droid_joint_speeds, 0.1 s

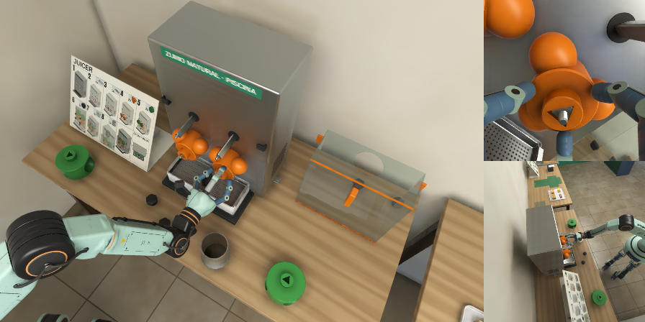R joints 49 52 89 -26 -64 94, 546 -534 201, 91 -42 1, -41 -87 29, 62, tips 0 -41 147, 33 20 147, -33 19 146. Torso joints 198. Base. Camera 40 -637 1095, 53 4 -84, 10 -99 2

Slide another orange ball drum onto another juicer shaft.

[0.01, -0.04, 0.11, 0.00, -0.06, -0.03, 0.66, 0.000, 0.082, -0.012, -0.077, -0.042, -0.027, 0.100, -0.060, -0.023, 0.000, 0.000, 0.000, 0.00]
